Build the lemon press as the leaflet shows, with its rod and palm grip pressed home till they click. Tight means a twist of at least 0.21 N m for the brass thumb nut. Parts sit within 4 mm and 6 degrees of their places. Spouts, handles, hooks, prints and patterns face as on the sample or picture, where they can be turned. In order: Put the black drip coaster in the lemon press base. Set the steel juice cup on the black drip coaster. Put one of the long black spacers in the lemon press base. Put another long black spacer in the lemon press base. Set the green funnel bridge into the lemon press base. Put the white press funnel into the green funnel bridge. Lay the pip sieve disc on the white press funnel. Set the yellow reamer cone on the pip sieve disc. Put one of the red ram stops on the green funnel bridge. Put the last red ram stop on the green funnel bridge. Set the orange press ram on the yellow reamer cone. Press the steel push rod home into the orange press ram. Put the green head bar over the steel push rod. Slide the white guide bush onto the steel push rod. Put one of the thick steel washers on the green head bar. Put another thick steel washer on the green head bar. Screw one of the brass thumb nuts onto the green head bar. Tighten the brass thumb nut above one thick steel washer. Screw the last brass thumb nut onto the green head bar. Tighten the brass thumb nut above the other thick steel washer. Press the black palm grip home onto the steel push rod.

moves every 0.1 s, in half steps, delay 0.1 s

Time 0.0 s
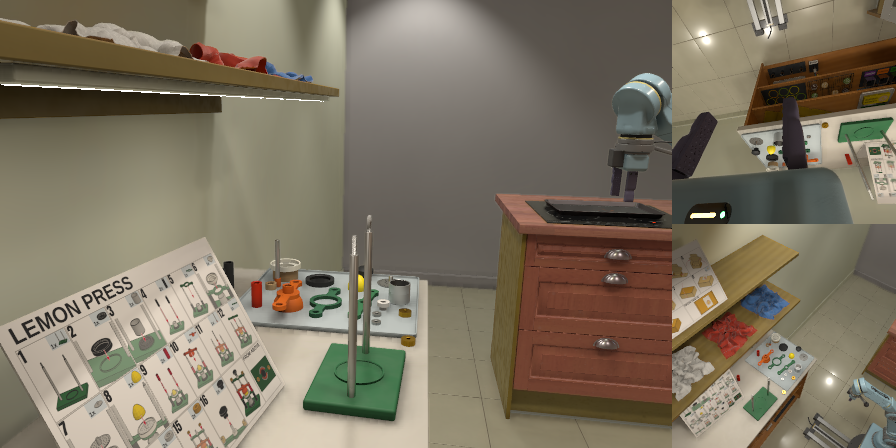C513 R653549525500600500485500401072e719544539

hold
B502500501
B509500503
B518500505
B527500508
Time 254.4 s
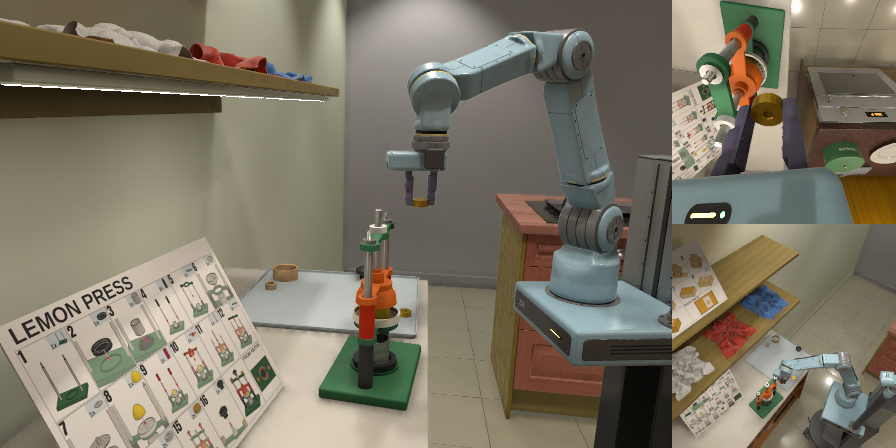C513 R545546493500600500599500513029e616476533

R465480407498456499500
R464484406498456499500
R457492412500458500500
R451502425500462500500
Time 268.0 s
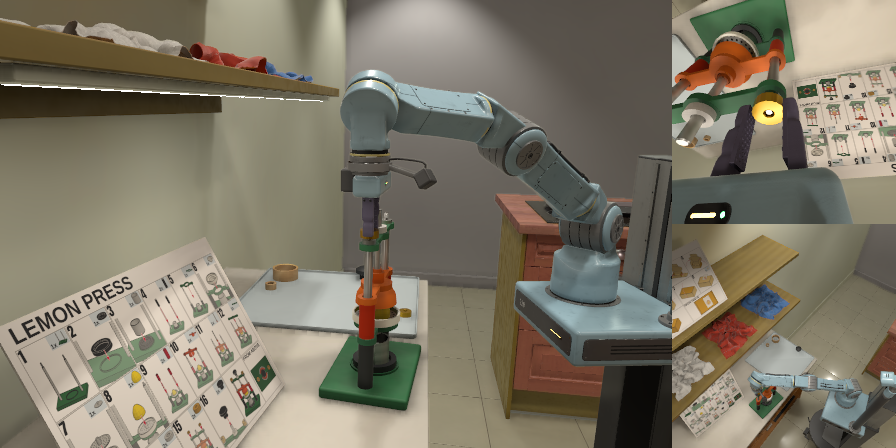C513 R516553458501600499464500407029e584518500

R483502513502606501500
R486502517502606501500
R487502519503604499500
R491502520503606499500
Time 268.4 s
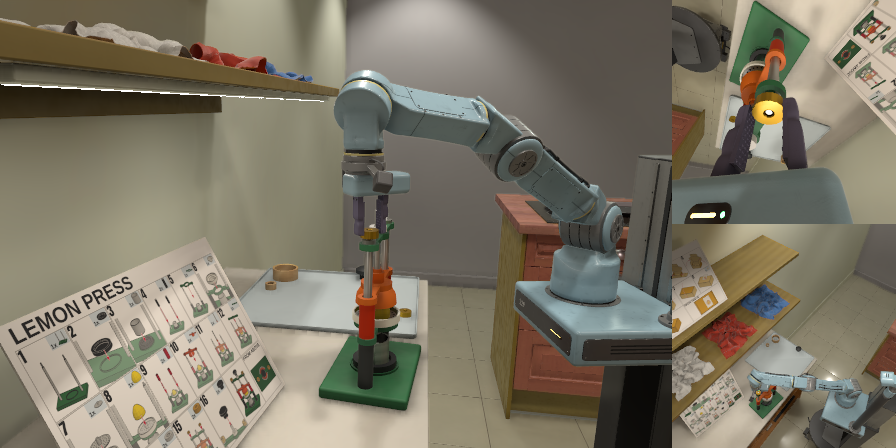C513 R514553460500600499407500462029e583521500

R496502520503602499500
R498502520503604499500
R502502520503604499500e520492485
R505502518503606499500e523494482
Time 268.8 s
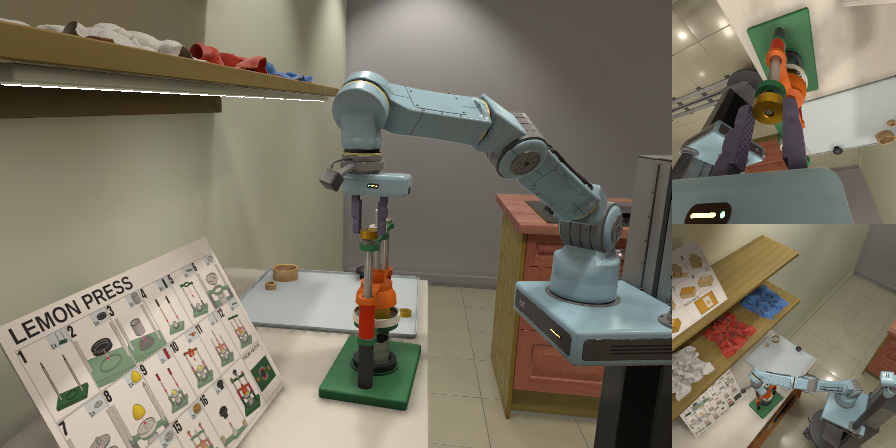C513 R514553462500600499405500531029e585519499

R507502517501608498500e523494480
R510502514501608498500e525494476
R511502512503608499500
R510502509503598499500
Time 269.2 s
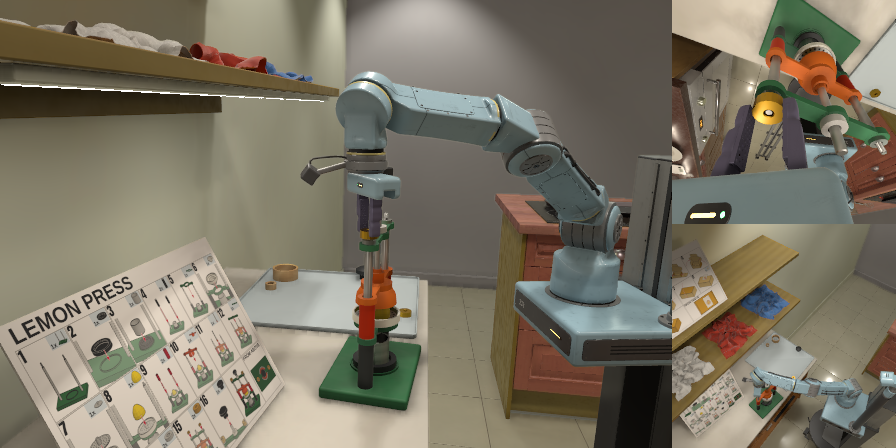C513 R516553465500600499468501595029e590518494

R508502507501572498500
R504502506501546498500
R501502504503522499500
hold
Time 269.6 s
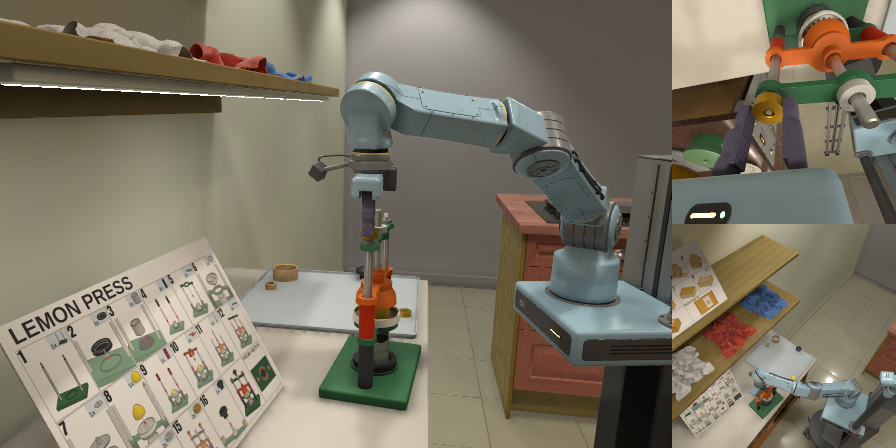C513 R517553465500600499515501599029e593518491

R499502504
hold
R500502506502498501512
R501502509
R501502511501490498500
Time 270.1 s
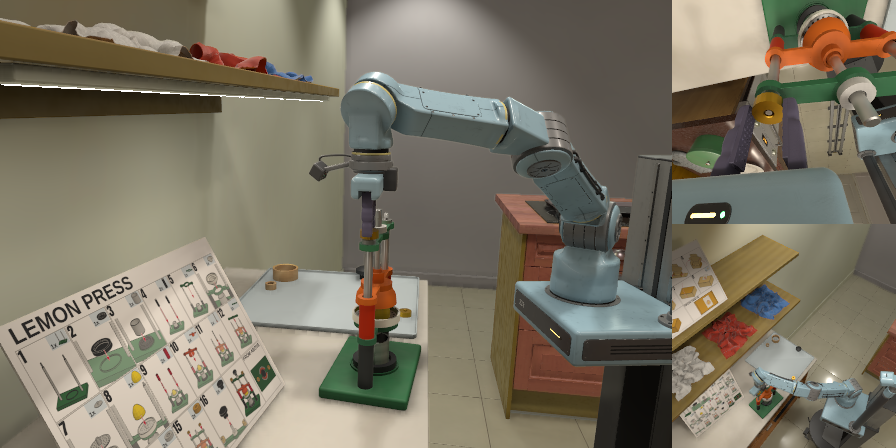C513 R517553466500600499515501599032e594518491

R497500503500470500500
R489500501500444500500
R486500498500416500500
R482500496499400502500
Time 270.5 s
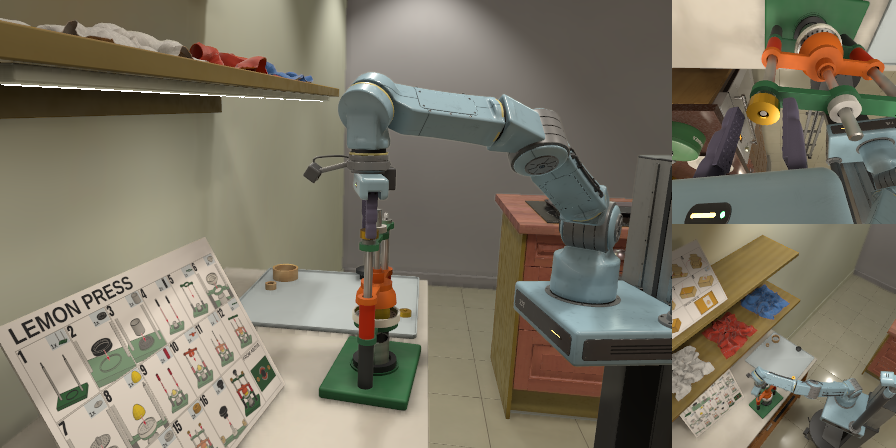C513 R516553466500600500484500599041e592518492

R484500491499392502500
R487500487500392500500
R490500486500396500500
R492500485500398500500
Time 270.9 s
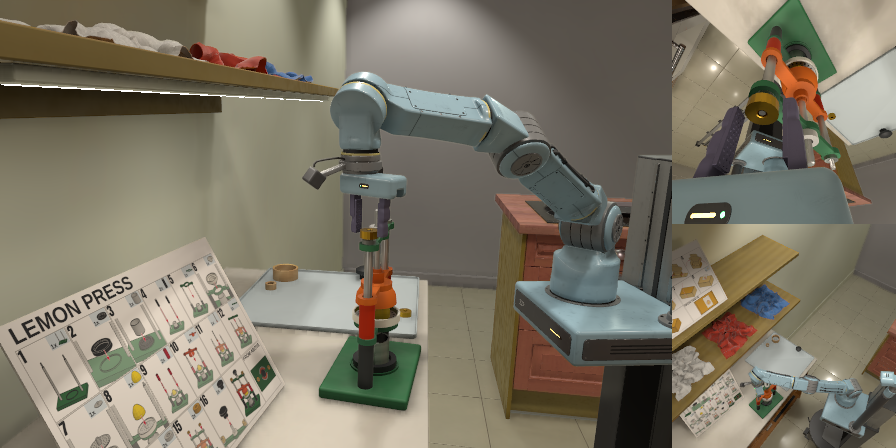C513 R513553464500600500417500556041e586519498

R497500484500398500500
R499502485498398499500
R504500482497394501500
R506500483499396502500
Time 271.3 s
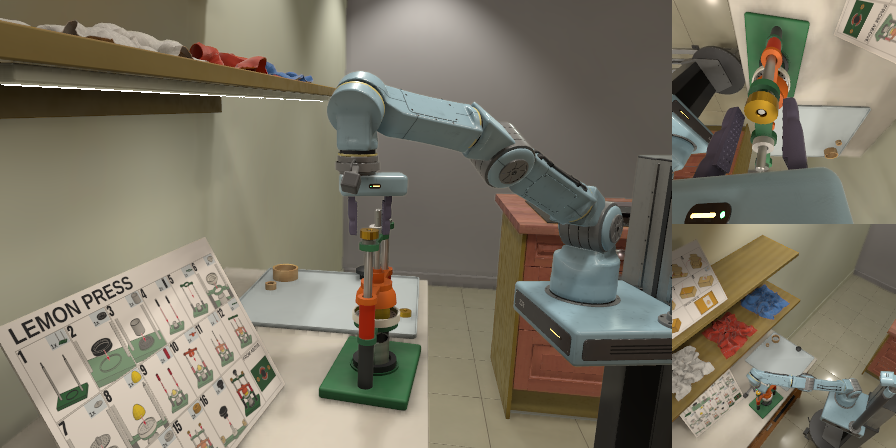C513 R512553461500600500402500480041e580524501

R509500484500398500500
R510502489500396500500
R515500492499396502500
R520498492499392502500
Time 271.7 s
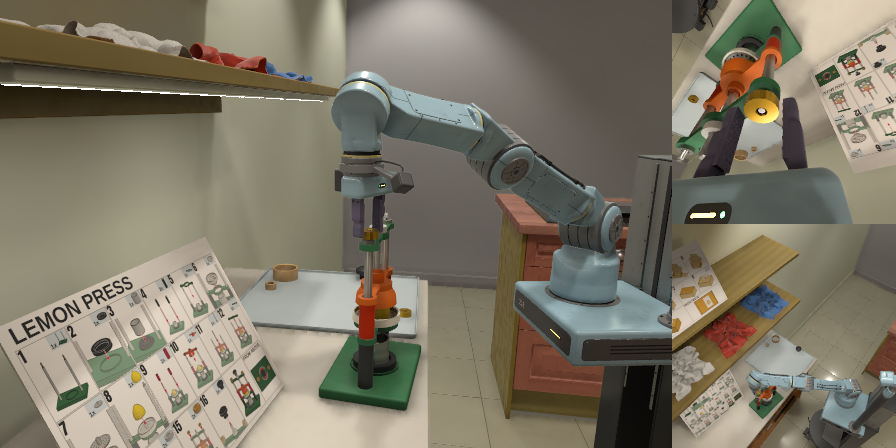C513 R514553458500600500445500416041e580525501

R518500495500390500500
R517500499500392500500
R518498504499394502500
R519498506499392502500
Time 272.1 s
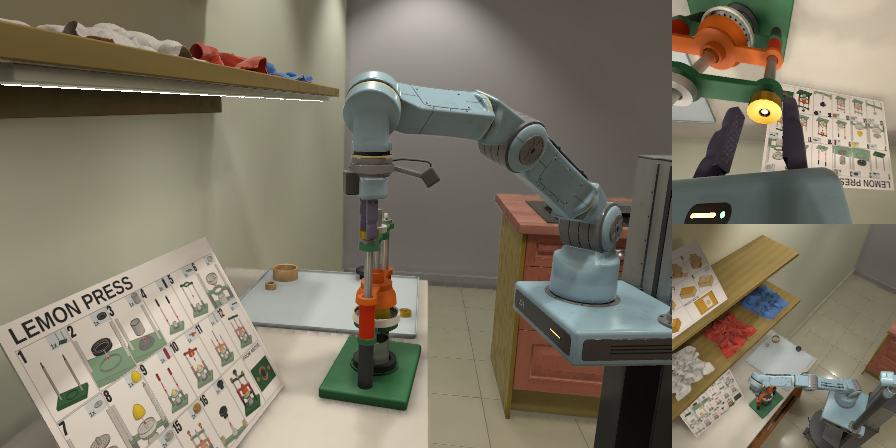C513 R518553457501600500525499403041e585517501

R513500511499392502500
R512500514499390502500
R510498516500392500500e511472518
R505500516500394500500
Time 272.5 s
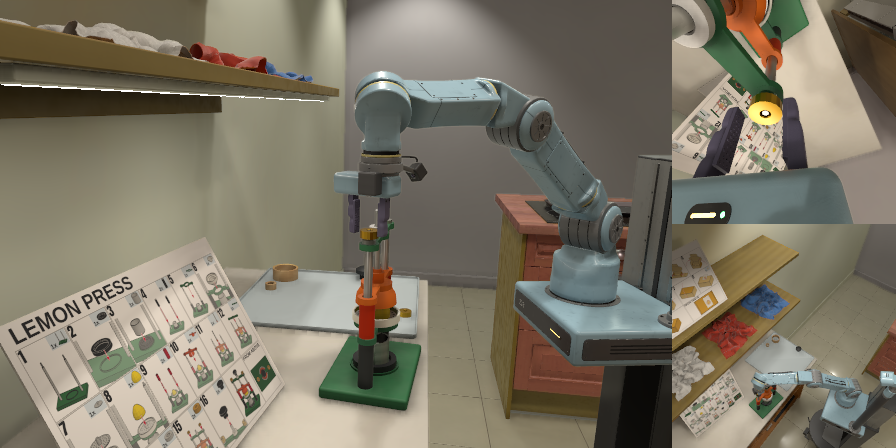C513 R521553460500600500589500454041e588509505

R501502515500394500500
R498500518499394502500
R496498518497398501500
R493498515497398501500
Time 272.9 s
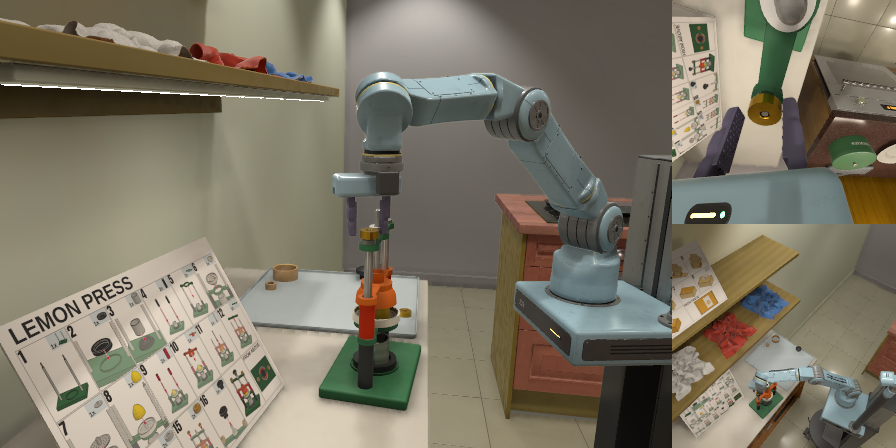C513 R521553463500600500595500532041e588505509

R489500513500398500500
R486500510500402500500
R487500508500416500500
R490500505499434502500
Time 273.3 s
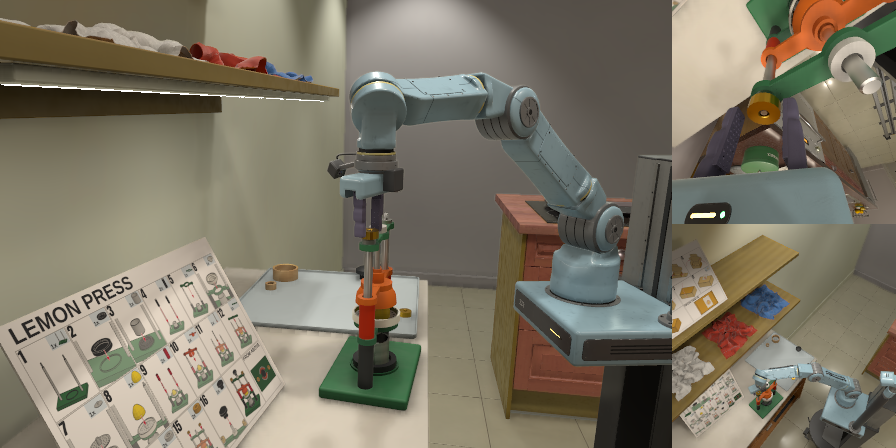C513 R519553466500600500547500588041e585505514

R495500503497460501500
hold
R498500499500498500500
hold
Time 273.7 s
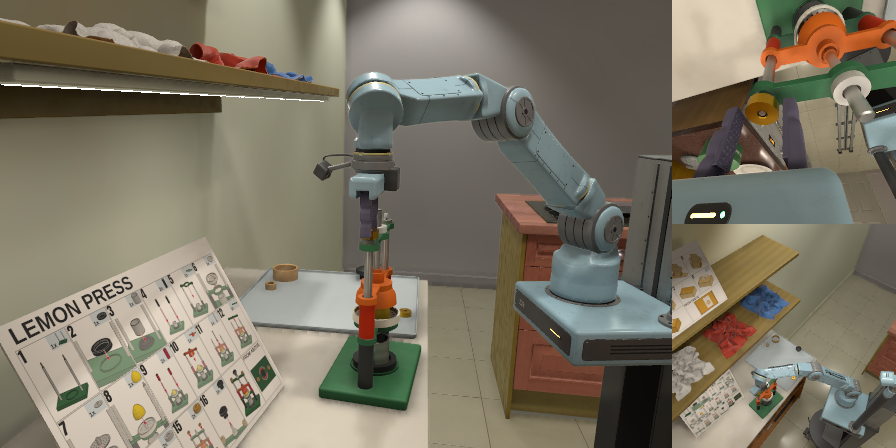C513 R518553467500600499524501597041e584506516

R500500500500500500484
R500500500
R497500495
R497500495
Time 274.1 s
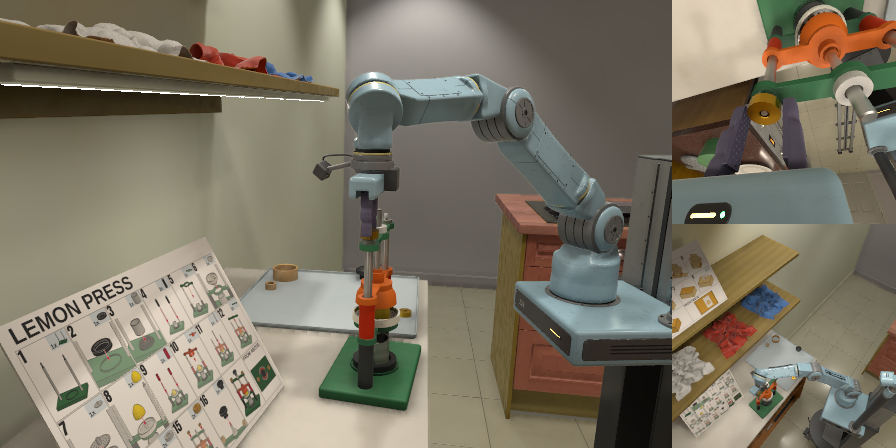C513 R518553466500600499523501597031e583506515

hold
R499500502503514499500
R502500501503534499493
R504500499500560500504
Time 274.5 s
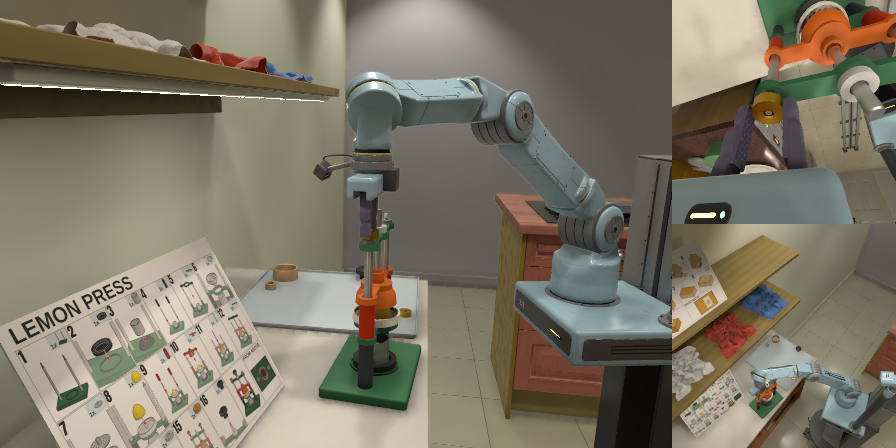C513 R518553465500600500531500595029e583507514

R508500496500584500500
R508500494503596499500
R507500492503600499500
R504500489501606498500
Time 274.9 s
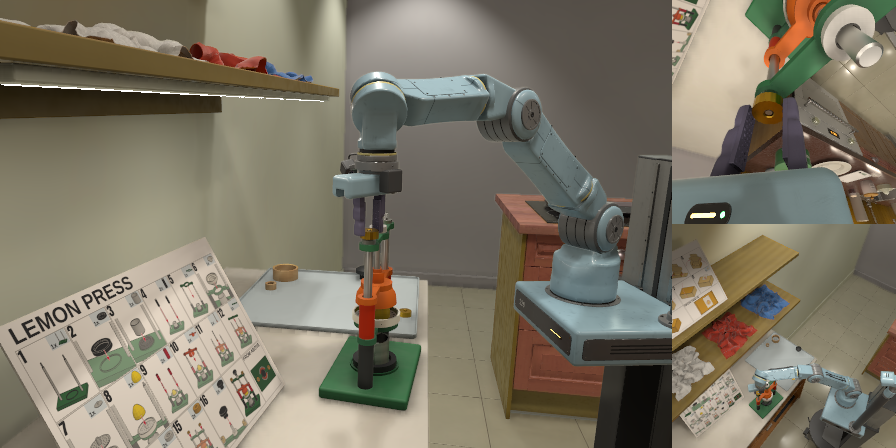C513 R520553464500600500581500559029e585506512

R502500488501606498500
R497500489503606499500
R496502488503606499500e506518470
R492502487500608500500
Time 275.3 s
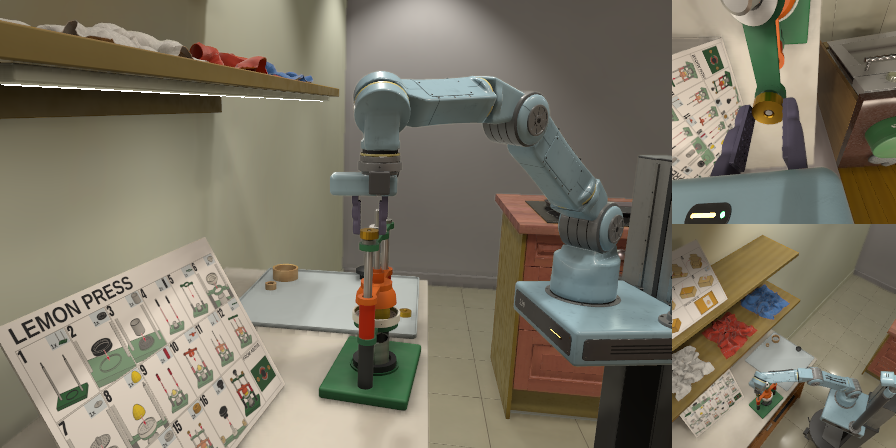C513 R521553461501600500599499483029e587507508

R489502488500610500500
R486502491500610500500
R484502492500610500500
R480502496501610498500
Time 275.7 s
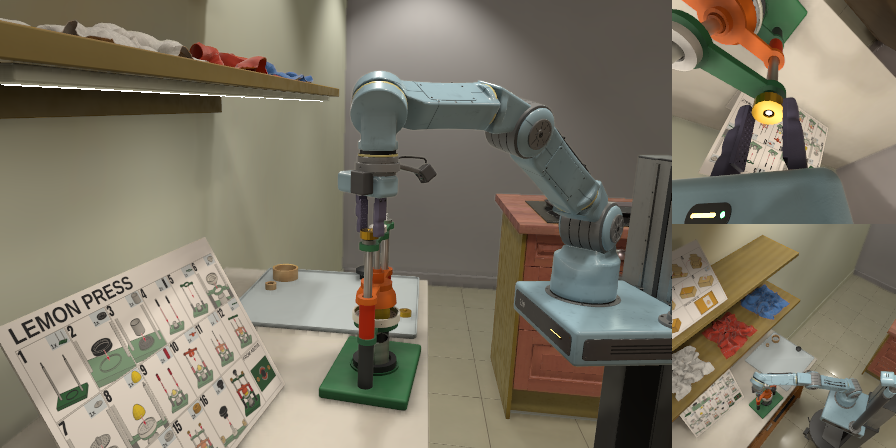C513 R519553459500600499554499416029e588511503

R479502499503610499500
R480502504502610501500
R481502506502610501500
R482502509502610501500
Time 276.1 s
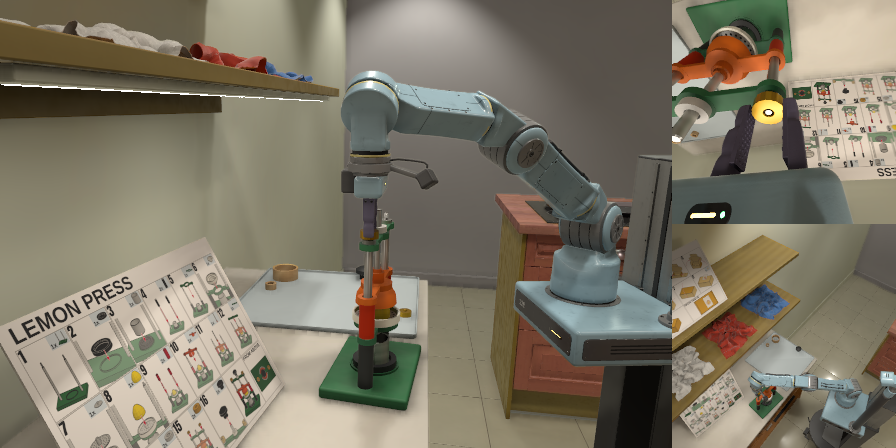C513 R516553458501600499474500403029e584518500

R484502511502610501500
R485502514502610501500
R486502517503606499500
R490502518503606499500
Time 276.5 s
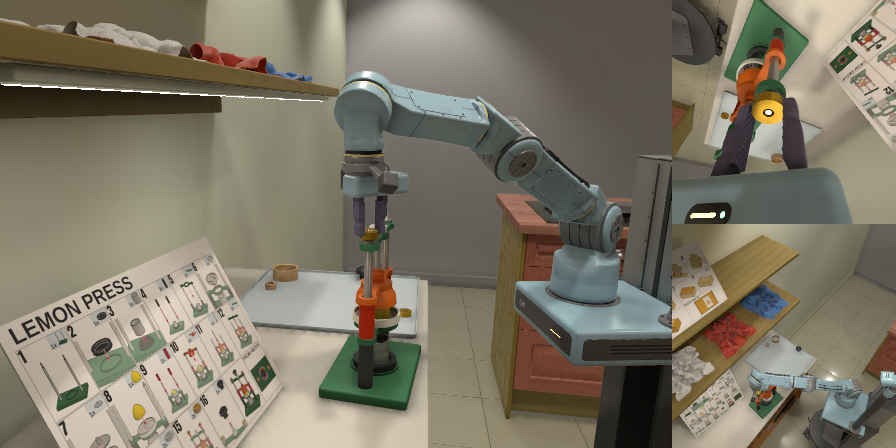C513 R514553460500600499411500454029e582521500

R492502516502604501500
R496502518502604501500
R498502518501606498500e520492485
R501502517501608498500
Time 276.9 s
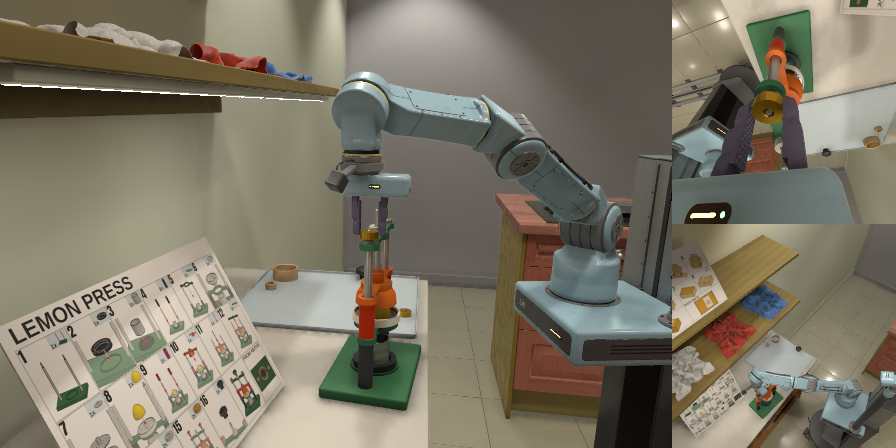C513 R514553462500600499405500531029e584520499

R503502516503608499500
R506502513503610499500
R509502511503612499500
R508502509502608501500
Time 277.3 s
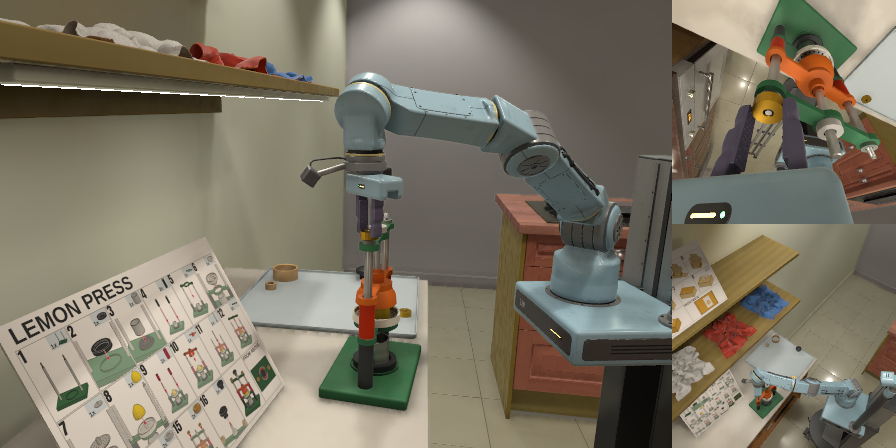C513 R515553465501600499458501591029e589519495

R506502506502586501500
R503502505503558499500
R501502504502532501500
hold
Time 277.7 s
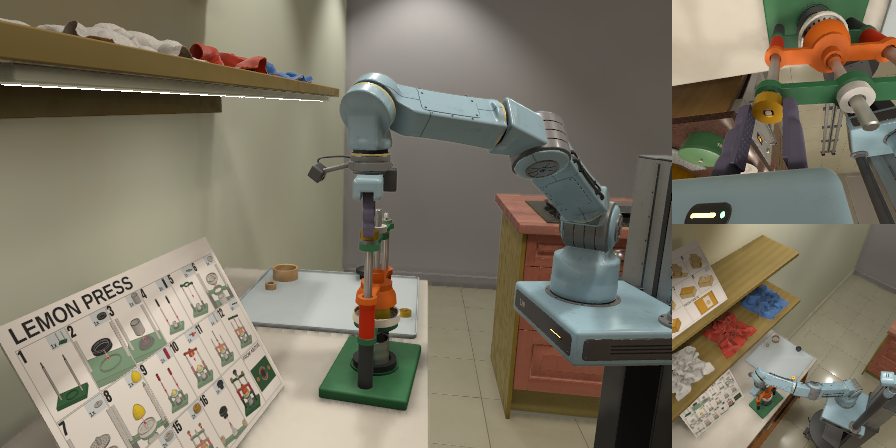C513 R517553465501600499513501599029e593519491

hold
R498502508502502501512
R501502511502498501500
R499502508500480500500
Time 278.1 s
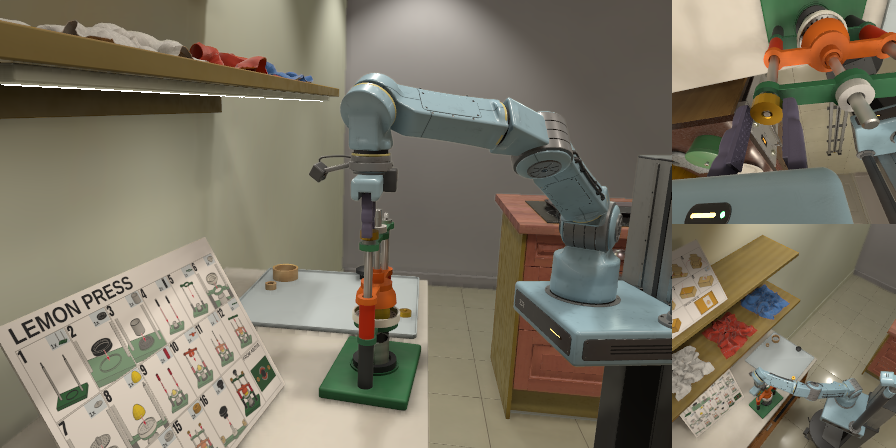C513 R517554466500600500515500599036e594519491

R496500501500456500500
R485500499500426500500
R482498496500404500500
R484498492499394502500
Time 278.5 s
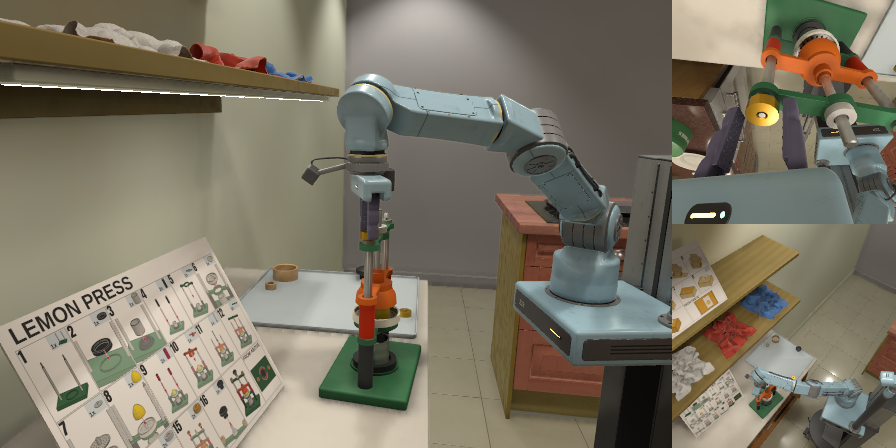C513 R515554466500600500472500596041e592518493

R487500489499392502500
R490500486500394500500
R490500484498396499500
R494500485498398499500
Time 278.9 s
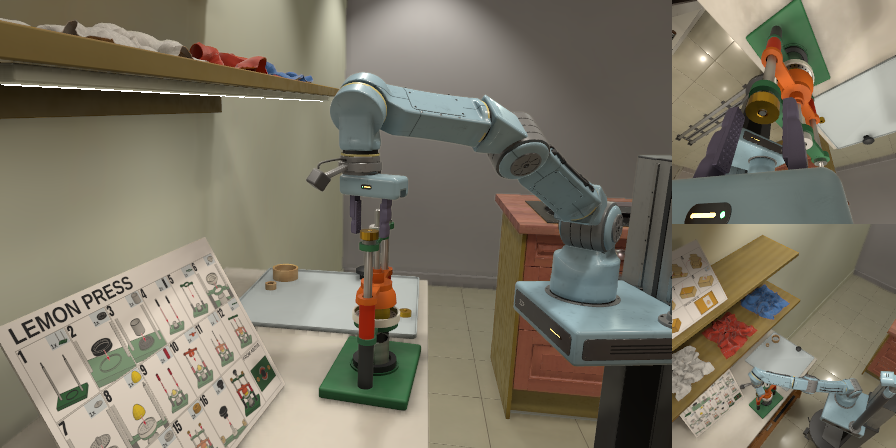C513 R513554464500600500411500545041e585519498

R499500485499398502500
R502502482499398502500
R504502482500398500500
R507500485500396500500
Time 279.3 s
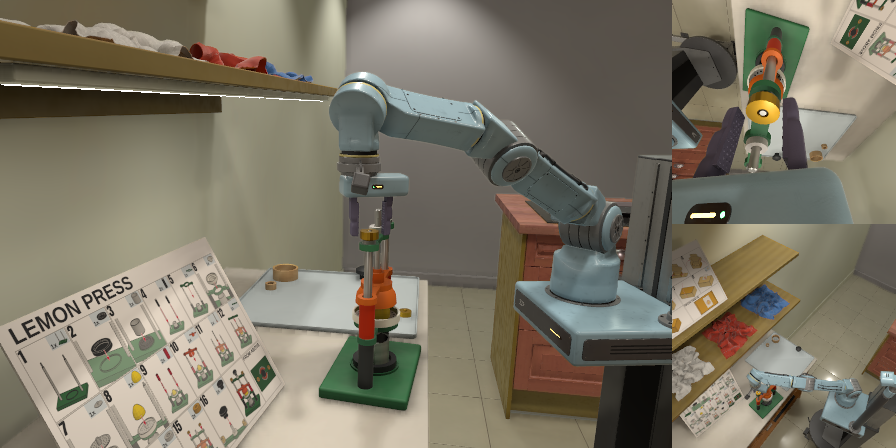C513 R512554460500600500405500468041e581523500

R511500487500394500500
R516498489499392502500
R516500490499392502500
R521498494500392500500
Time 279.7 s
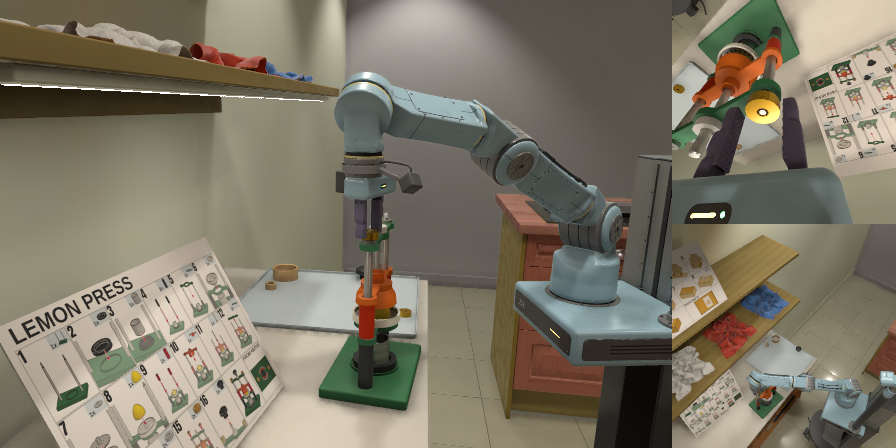C513 R515554457500600499458500409041e581523500

R518500497500392500500
R518500504499392502500
R518500508499392502500
R516500509499390502500e520466511
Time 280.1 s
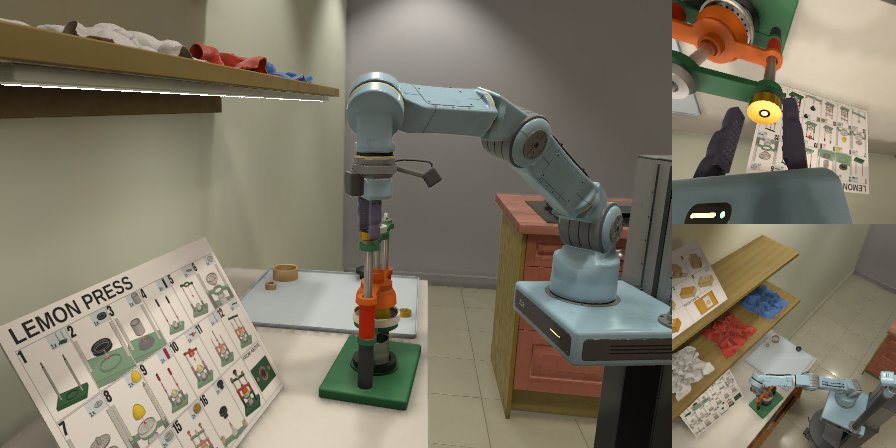C513 R519554457500600500539500408041e586515501

R511500512500392500500e515472513
R510498514500394500500
R507498517499392502500
R503500518497392501500
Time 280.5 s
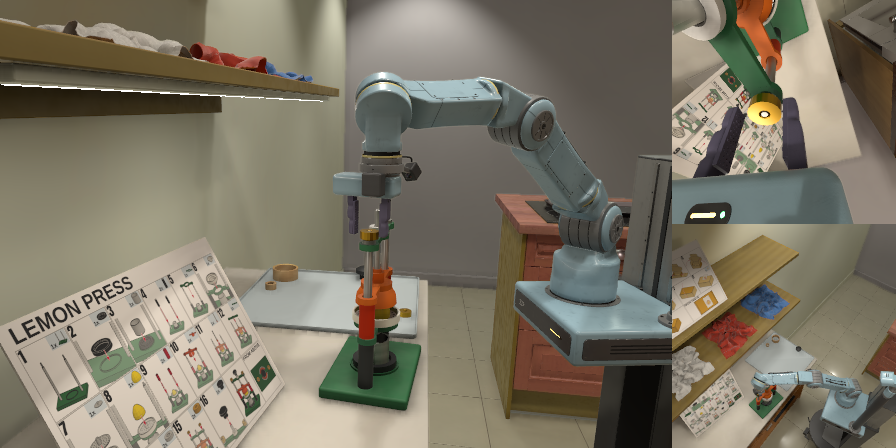C513 R521554460500600500594500466041e589508505

R501500517500394500500
R496498518499398502500
R493500515499398502500
R489500515500398500500
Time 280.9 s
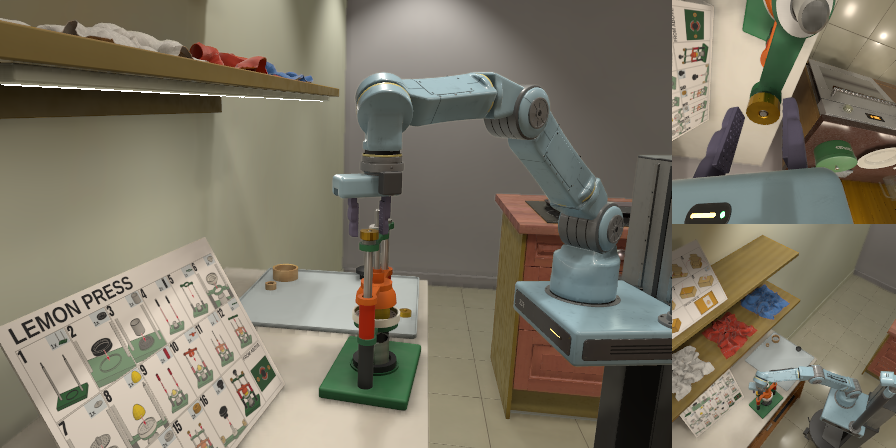C513 R521553464500600500590500545041e588504510

R487500513500400500500
R487500508498408499500
R490500505498430499500
R492502504500452500500
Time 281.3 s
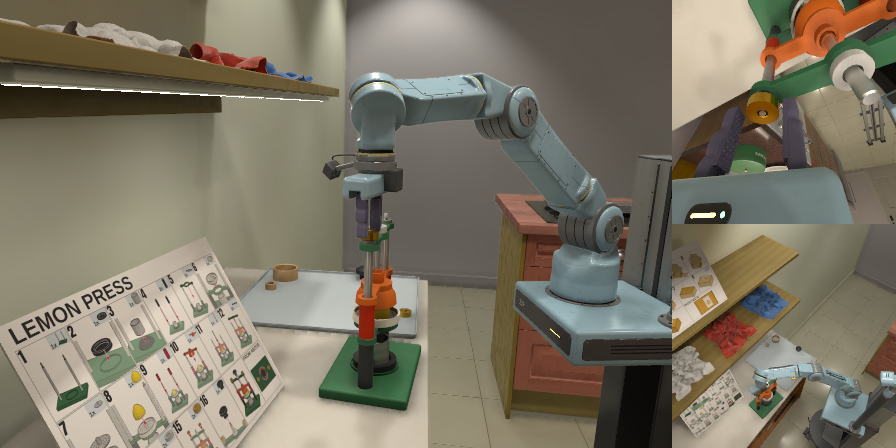C513 R519553466500600500538500592041e585505514

R497500501500478500500
hold
R498500499500500500500
hold
